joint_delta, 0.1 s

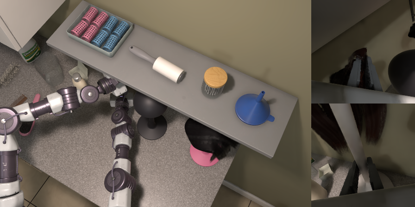R joints 82 -24 -119 16 -1 -6 115, 821 235 120, 83 52 -21, 53 -85 0, 22. L joints 123 33 -122 85 -3 -17 74, 790 105 393, 90 -44 -5, -33 -60 -73, 12. Torso joints 696. Camera 242 -297 1473, 37 22 -90, 50 -87 -1

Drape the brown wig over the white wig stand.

R502503501507499498501492 L508543499540521527455496
